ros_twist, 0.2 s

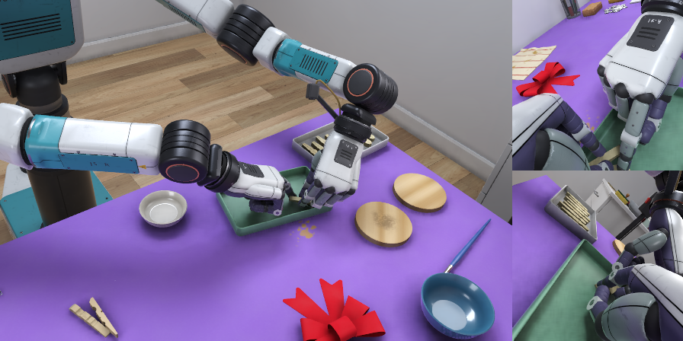R 654 181 761, 14 16 -98, 27 94 20, 0, tips 33 78 94, 29 109 116, 5 29 74, -8 26 69, -19 28 64. L 680 250 783, -29 -19 -94, -71 70 8, 0, tips 16 -40 121, 16 -59 122, 6 -34 82, -8 -30 72, -16 -30 63. Camera 1066 -221 1357, -56 51 -66, 61 79 9

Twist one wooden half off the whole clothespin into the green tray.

right_twist: {linear: {x: 0.002, y: 0.008, z: 0.001}, angular: {x: 0.00, y: 0.00, z: 0.00}}
right_gripper: {position: 0.000}
right_thumb: {thumb_x: 0.000, thumb_y: 0.000, thumb_z: 0.000}
right_index: {index_x: 0.000, index_y: 0.000, index_z: 0.000}
right_middle: {middle_x: 0.000, middle_y: 0.000, middle_z: 0.000}
right_ring: {ring_x: 0.000, ring_y: 0.000, ring_z: 0.000}
right_little: {little_x: 0.000, little_y: 0.000, little_z: 0.000}
left_twist: {linear: {x: 0.003, y: -0.004, z: 0.000}, angular: {x: 0.00, y: 0.00, z: 0.00}}
left_gripper: {position: 0.000}
left_thumb: {thumb_x: -0.002, thumb_y: 0.010, thumb_z: 0.005}
left_index: {index_x: -0.002, index_y: -0.008, index_z: 0.005}
left_middle: {middle_x: 0.005, middle_y: -0.002, middle_z: -0.007}
left_ring: {ring_x: 0.001, ring_y: 0.003, ring_z: -0.010}
left_little: {little_x: 0.000, little_y: 0.002, little_z: -0.009}
